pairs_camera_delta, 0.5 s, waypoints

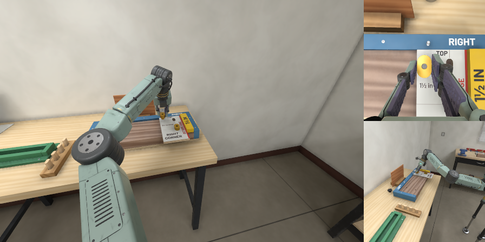R -107 -47 787, -10 55 83, 97 -11 19, 27. Base. Camera 492, 0 -86 -52

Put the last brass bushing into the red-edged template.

position x=+61 y=+1 z=+18 rotation rx=+0.2 ry=+0.0 rz=+0.0 grip=-27
